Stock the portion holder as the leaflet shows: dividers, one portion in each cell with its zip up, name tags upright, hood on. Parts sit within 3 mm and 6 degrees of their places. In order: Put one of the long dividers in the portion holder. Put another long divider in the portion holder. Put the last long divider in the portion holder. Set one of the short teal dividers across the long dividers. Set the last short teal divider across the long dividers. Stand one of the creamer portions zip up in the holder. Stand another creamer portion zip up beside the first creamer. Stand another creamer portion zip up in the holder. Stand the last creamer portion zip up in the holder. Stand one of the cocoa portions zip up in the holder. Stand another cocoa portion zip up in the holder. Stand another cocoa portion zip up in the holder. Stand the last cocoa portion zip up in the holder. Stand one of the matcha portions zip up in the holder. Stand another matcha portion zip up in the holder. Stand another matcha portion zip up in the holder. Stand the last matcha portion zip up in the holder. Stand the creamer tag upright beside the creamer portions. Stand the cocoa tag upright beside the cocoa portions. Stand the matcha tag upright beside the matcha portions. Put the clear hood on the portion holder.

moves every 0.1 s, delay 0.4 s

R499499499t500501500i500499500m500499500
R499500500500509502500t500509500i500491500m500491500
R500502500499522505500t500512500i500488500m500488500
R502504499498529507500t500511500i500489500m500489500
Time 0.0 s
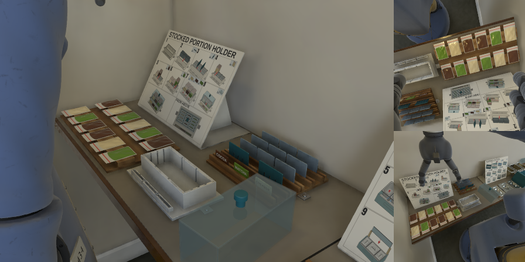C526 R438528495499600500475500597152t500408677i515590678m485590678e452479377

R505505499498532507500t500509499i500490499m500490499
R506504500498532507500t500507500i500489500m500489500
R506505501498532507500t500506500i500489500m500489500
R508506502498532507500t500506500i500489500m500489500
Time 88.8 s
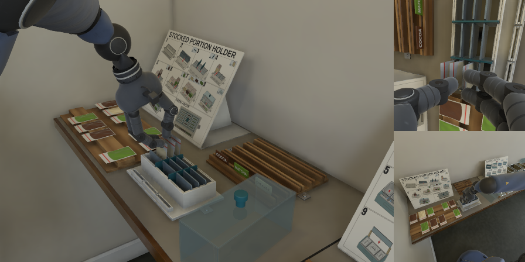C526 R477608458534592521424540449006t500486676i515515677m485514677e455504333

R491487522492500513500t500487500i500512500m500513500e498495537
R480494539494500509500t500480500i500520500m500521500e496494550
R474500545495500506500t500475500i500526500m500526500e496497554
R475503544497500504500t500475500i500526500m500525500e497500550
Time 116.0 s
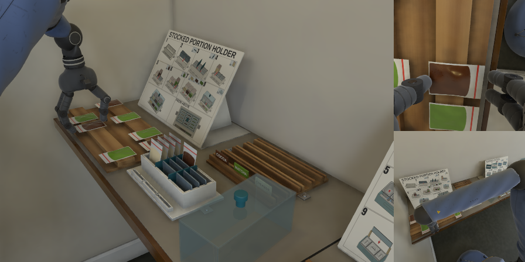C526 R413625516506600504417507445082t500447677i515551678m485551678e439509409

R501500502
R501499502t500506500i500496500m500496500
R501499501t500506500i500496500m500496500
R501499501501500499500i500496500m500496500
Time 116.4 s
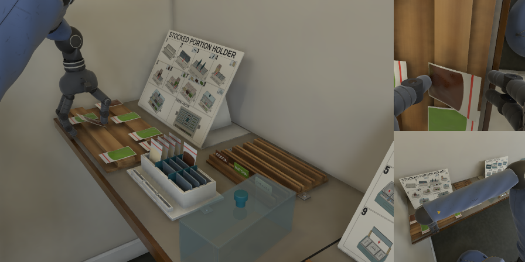C526 R413626516506600504417508445079t500448677i515549678m485549678e440509409

R501499501t500505499i500496500m500496500
R501499501501500498500t500505499i500496500m500496500
R501499501502500497500t500505500i500496500m500496500
R500498501503500495500t500505500i500496500m500496500e493493499
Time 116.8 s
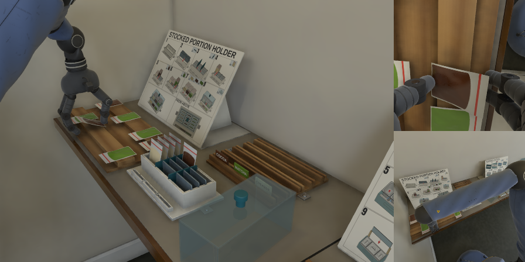C526 R414626517507600505417508445069t500453677i515545678m485545678e440509409

R496495499507501488500t500504500i500496500m500496500
R491492496512501482500t500505500i500495500m500495500
R489492494513500480500t500506499i500495499m500495499
R491494495511500482500t500504500i500495500m500496500
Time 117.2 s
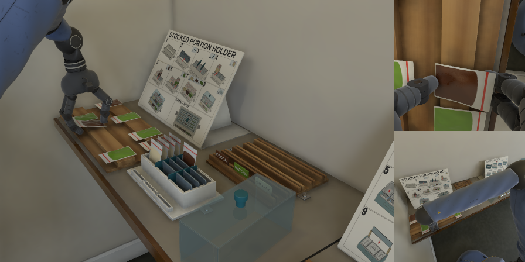C526 R415626517511599508417513445060t500458676i515541678m485540678e438508409

R492496496509500484500t500504501i500496501m500496501e470485503
R493498496508500487500t500507501i500493501m500493501e473488503
R494499497505500493500t500501500i500499500m500499500e483493503
R496501498t500505499i500496499m500496499e494498503
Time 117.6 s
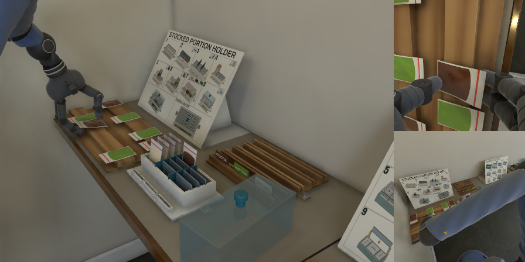C526 R412623516537590524425544451049t500464676i515535677m485535677e427499407

R498502498500500499500t500505500i500495500m500495500e500501502
R497501498t500509500i500491500m500491500e501502502
R496500499t500499500i500500501m500500501e501501501
R496501499t500503499i500497499m500497499e501500501
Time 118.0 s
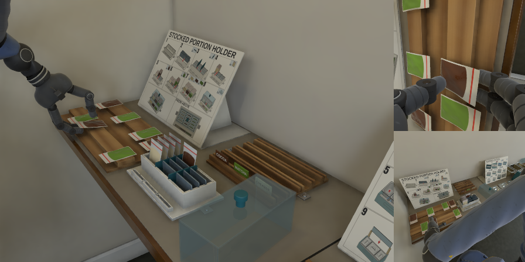C526 R411623515547583531431556455041t500468676i515531678m485531678e419495408

R496502498t500503500i500497500m500497500
R497501498t500504501i500495500m500495500
R497501498t500503501
R497501499t500504500i500495500m500495500
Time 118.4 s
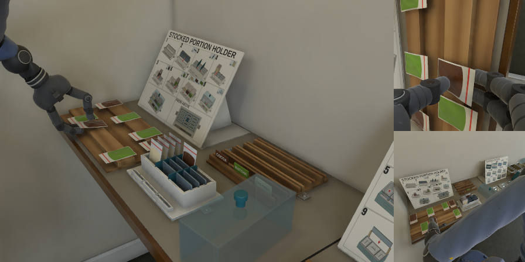C526 R410624514547583531431556455032t500473676i515527678m485527678e418496408

R497500499t500505500i500495500m500495500
Rt500505500i500495500m500495500
R499497500500500501500t500505500i500495500m500495500
R499496500t500505500i500495500m500495500
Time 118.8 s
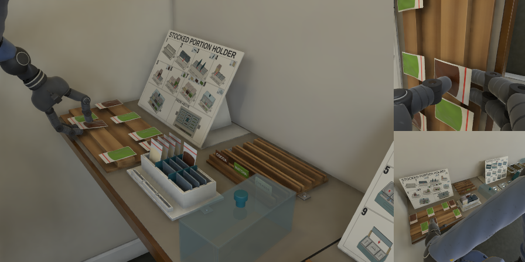C526 R409625513547583531431557455023t500477677i515522678m485522678e418496409

R500495501t500505500i500495500m500495500
R501493501499500501500t500499500i500494500m500499500
R502490502t500503499i500498499m500498499
R504487503499500502500t500505497i500497498m500496498
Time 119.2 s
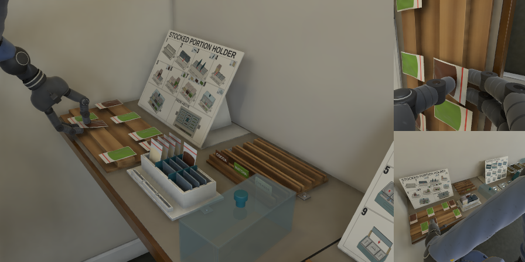C526 R409624513546583531430556455010t500483677i515516678m485516678e418496408

R507485505498500502500t500509497i500497498m500495498
R509482506497500503500t500507497i500497498
R505476505496500507500i500496499m500496499e509498488
R502471502494500510500m500496499e510498485
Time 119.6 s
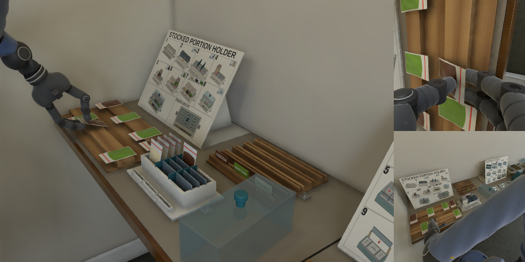C526 R410620514545584530429554454005t500485676i515513678m485514678e420495406

R500479500496500507500t500504499i500496499
hold
hold
Rt500505498i500496499m500496499
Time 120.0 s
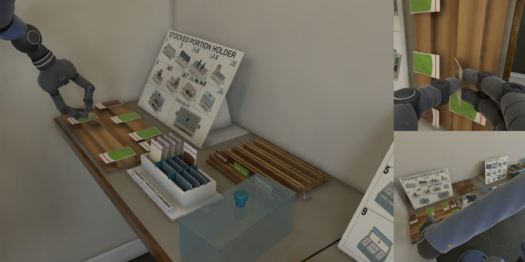C526 R413611516537590524425544451000t500489675i515511677m485511677e423494401

hold
hold
R515492485498500502500m500496498
R530484470497500504500
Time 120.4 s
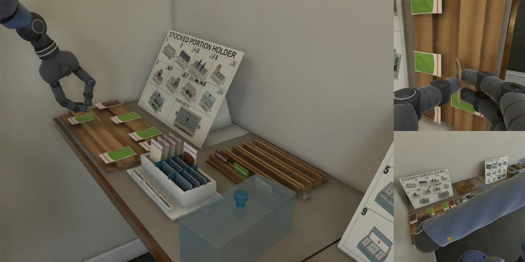C526 R412609516535591523424542450000t500489676i515511677m485511677e424494400

R538481463498500505500e528498453
R537482462497500505500
R536481464497500505500
R535481465497500505500e519501458
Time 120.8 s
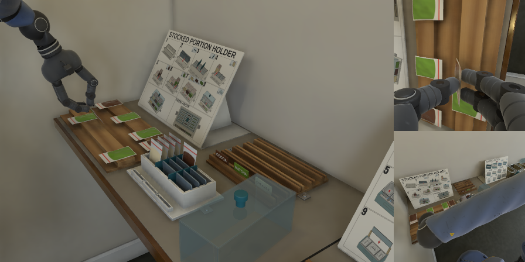C526 R419606510532592521423538450000t500488676i515511677m485511677e429494392

R536482464496500504500e514501460
R535481464496500504500e512502461
R535481465497500505500e511503463
R536482465497500505500e509502465
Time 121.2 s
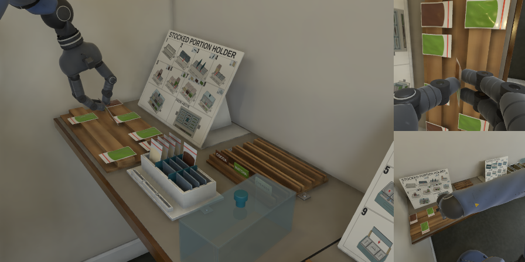C526 R435599494524595518420530448000t500489676i515511677m485511677e439494372

R537485464496501504500e508503468
R537488464496501504500e507504471
R537492464497500505500e507506472
R537496463497500505500
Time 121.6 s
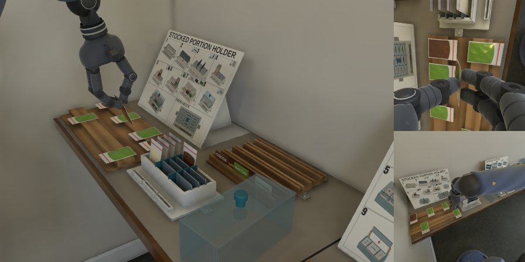C526 R452591478517598514418522447000t500489676i515511677m485511677e444495355

R538498462496500504500
R537498463496500504500
R536500464496500505500e504504485
R533505467496500504500e504504489
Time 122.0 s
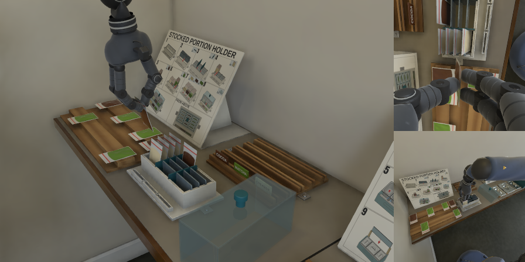C526 R468588461509599510417513446000t500489676i515511677m485511677e448497341

R521516480497500502500e509508493
R507526493e514512497
R500519500e510509500
R498506501e504504500
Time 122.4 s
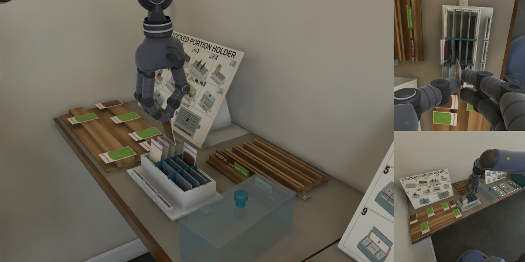C526 R485589445502600505416504445000t500489676i515511677m485511677e450500333

Re501501499
R498498500
R499500500
R499504501
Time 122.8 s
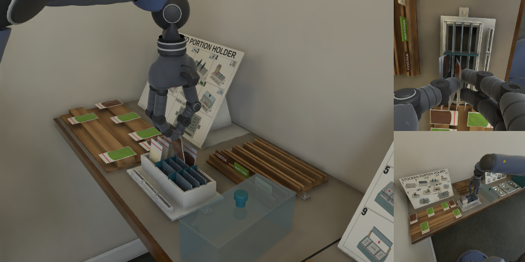C526 R487597443501600504416503445000t500489676i515511677m485511677e454503332

R498508501499500499500
R498510501
R499512502
R501515501
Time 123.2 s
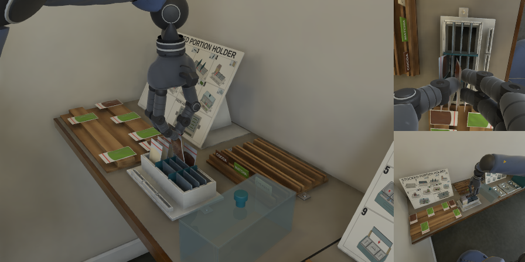C526 R487597443501600503416503445000t500489676i515511677m485511677e454503332

R501519501
R500520501e509508502
R499519501
R499510501
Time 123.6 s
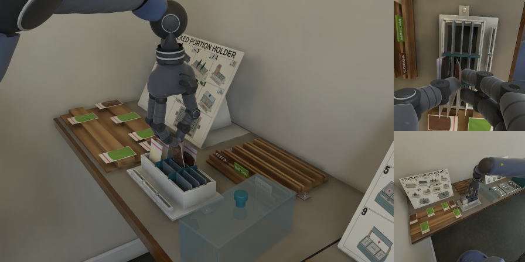C526 R487603444502600503416503445000t500489676i515511677m485511677e457505333

hold
hold
R498499500
Rt500504499i500497499
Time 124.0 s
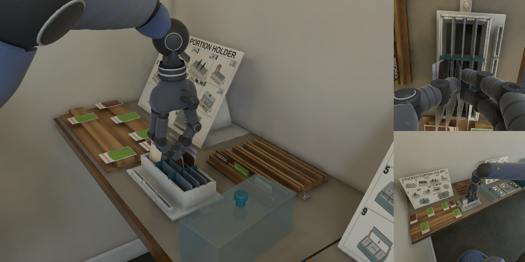C526 R487611444502600502416503445000t500488676i515511677m485511677e460508334

Rt500501500i500499500m500499500
R498497500500500498500t500499500i500501500m500501500
R497493500506501489500t500498500i500502500m500502500
R497490501512500480500t500497500i500504500m500504500
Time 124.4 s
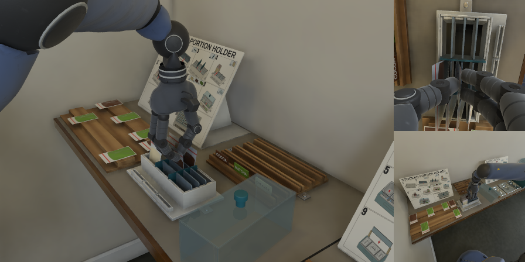C526 R487611444502600503416503445000t500488676i515511677m485510677e460508334

R501489502514500478500
R506491506512500481500t500497500i500503500m500502500e495502475
R507496506507500489500i500502500m500502500e498501488
R504497504t500498500m500502501
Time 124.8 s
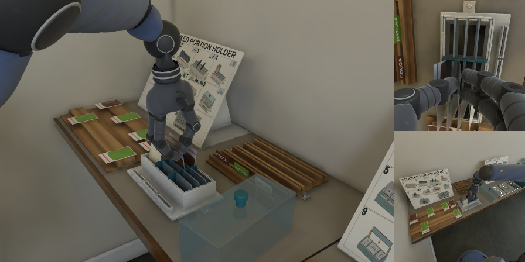C526 R487609444517598511418520447004t500486676i515513678m485512677e458508326

R502497502501500499500t500498500
R500495501500500501500i500501500
R500488500495500508500
R499483504491500514500t500495500i500505500m500505500
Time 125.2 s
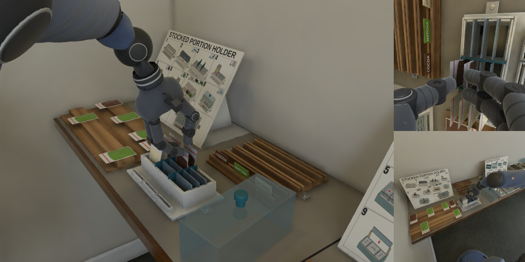C526 R491607447534592522423540450010t500483676i515516678m485515677e457508320

R490486522491500513500t500487500i500513500m500513500
R480493538493500509500t500480500i500521500m500521500e498490552
R475498546495500507500t500475500i500526500m500526500e497492555
R475498546496500506500t500476500i500524500m500525500
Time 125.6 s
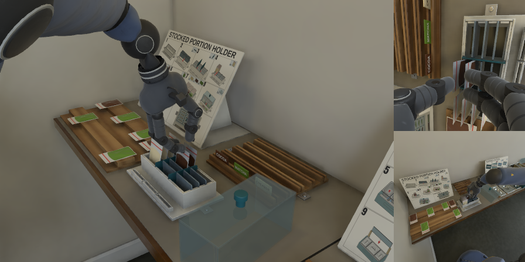C526 R491603447524596516420529448014t500481676i515517678m485517678e457506325

R476502544496499506500
R477508542496499506500i500509500
R480518537498500504500m500503500e505509541
R483527531e509513531
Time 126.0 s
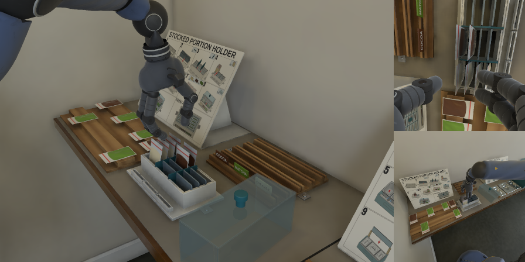C526 R481602465512599508417514446065t500455676i515543678m485543678e455503348

R485533526e513516525
R487533522e514517523
R491521513e510512513
R496507504
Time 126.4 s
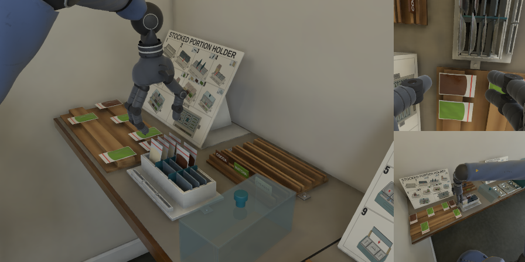C526 R472610481506600503417507445082t500447676i515551678m485552678e456505367

hold
hold
R498506500
R498512499
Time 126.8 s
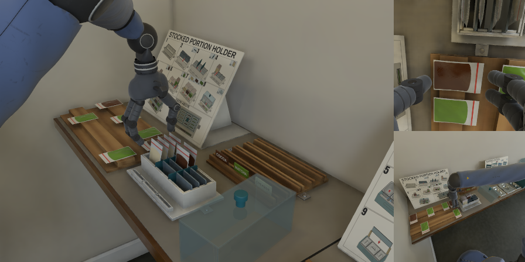C526 R469620487506600504417507445082t500447676i515552678m485552678e459510374

R498513499500500501500
R498510500
R498507500
R499503500t500501500
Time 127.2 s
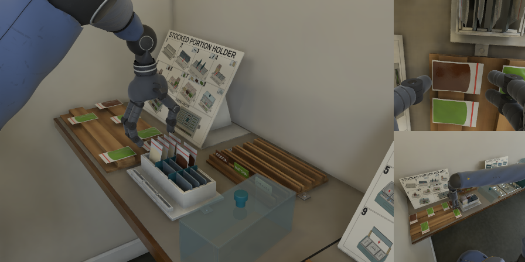C526 R469622486506600504417507445082t500447676i515552678m485552678e460511373

R500501501t500504500i500497500m500497500
R501500501500500499500t500506500i500496500m500496500
R501499501i500496500
R501499501t500506500i500496500m500496500
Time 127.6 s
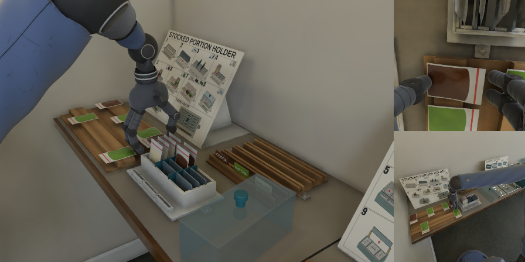C526 R468626486505600504417507445083t500447676i515552678m485552678e462513374

R501499502t500506500i500496500m500496500
R501499502501500499500i500496500m500496500
R500499502501500498500t500505500i500496500m500496500
R500498501501500498500t500505500i500495500m500496500
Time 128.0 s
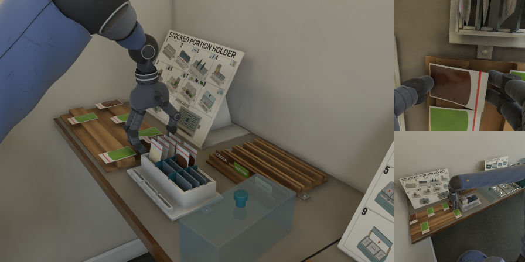C526 R470626487506600504417508445074t500451676i515548678m485548678e462513374

R501498502502500497500t500505499m500495499
R500497501503500495500t500505499i500495499m500495499
R496495498507500489500t500505499i500495499m500495499e495492486
R493492496511500484500t500505500i500495500m500496500e491487479
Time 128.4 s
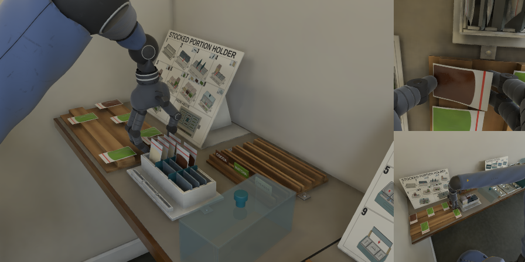C526 R470626487508600506417510445064t500457677i515543678m485543678e462513374

R491491495511500482500t500503501i500496501m500496501e491487481
R491493495510500484500t500503501i500496501m500493501e492490487
R492496497509500486500t500503501i500495501m500496501e493492491
R493496497508500488500t500504500i500495500m500495500e493493494
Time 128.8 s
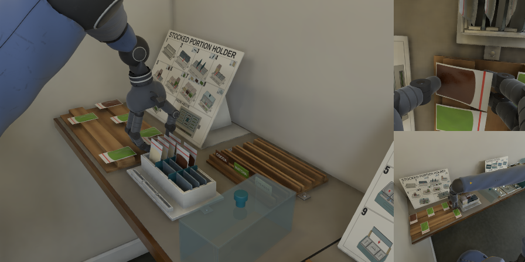C526 R470624487523596516420528447053t500463676i515538677m485538677e460509368

R494498497504500493500t500505500i500494500m500495500
R495500498t500505500i500494500m500494500
R497501499t500505500i500494500m500494500
R497501499t500505500i500494500m500494500
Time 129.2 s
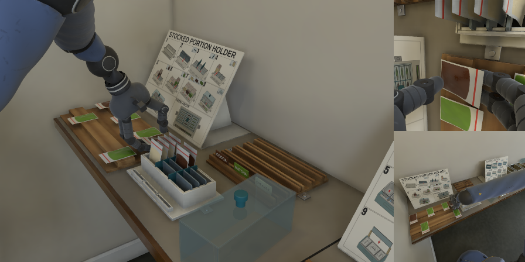C526 R467622485542586528428551453044t500466677i515532679m485533678e455505364

R496501498t500505500i500494500m500494500
R496501499t500505500i500494500m500494500
R496500499t500505500i500494500m500494500
R496500499t500505500i500494500m500494500
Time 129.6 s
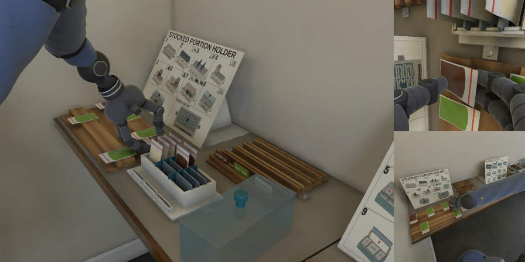C526 R466622485544585529429553453031t500472676i515526678m485526678e455504364

R496501499t500505500i500494500m500494500
R497501499t500505500i500494499m500494499
R498499499t500505500i500494499m500494499
R498498499t500505500i500494500m500494500
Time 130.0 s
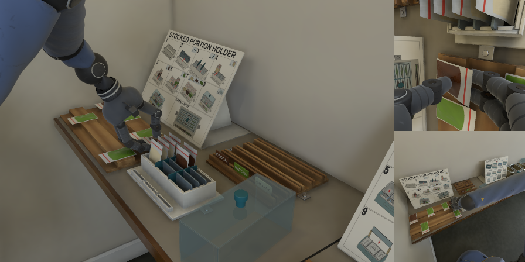C526 R465623484544585529429553453018t500478676i515519679m485519678e455504364

R498497500t500501500i500499500m500499500
R499497501t500504498i500498499m500498499
R500495501500500501500t500507496i500496497m500496497
R501493501t500508496i500495497
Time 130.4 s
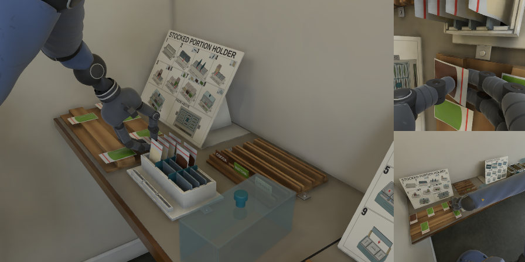C526 R464623483544585529429553453009t500482677i515513678m485514678e455504364

R503490502499500501500t500508497i500495498m500495498
R504487504498500502500t500506498
R507485506498500503500
R509483506498500504500i500496499e499498498
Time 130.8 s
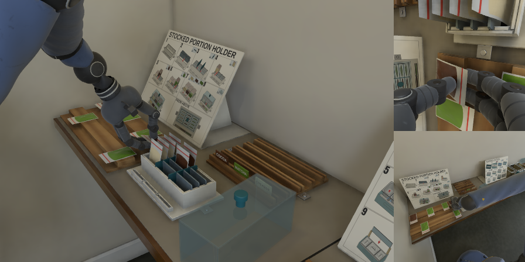C526 R465622484543585529429552453005t500484676i515512677m485512677e455504363

R506476504496500507500
R501471503494500509500m500497499
R499480501495500506500
R499492501498500502500
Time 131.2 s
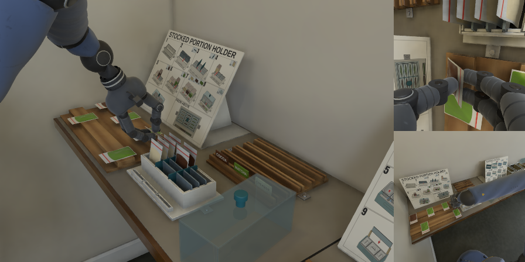C526 R468616486539588527426548452001t500487675i515510677m485511677e454503362

hold
hold
R502479495496500506500
R504460490493500511500
